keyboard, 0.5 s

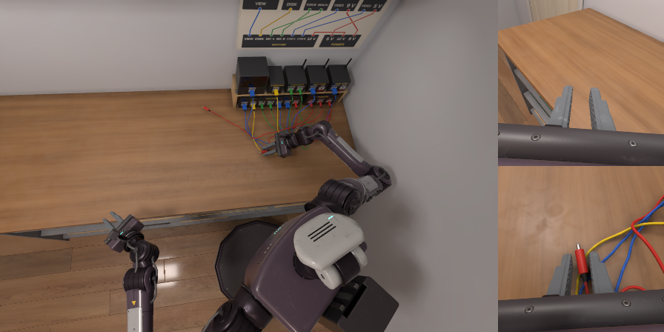R 222 1130 467, -70 71 -8, -12 0 99, 21. L -361 964 121, -72 42 55, 61 0 79, 21. Base. Camera 1149, 12 94 32, 99 -12 0

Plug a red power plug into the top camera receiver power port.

R> f2 x21
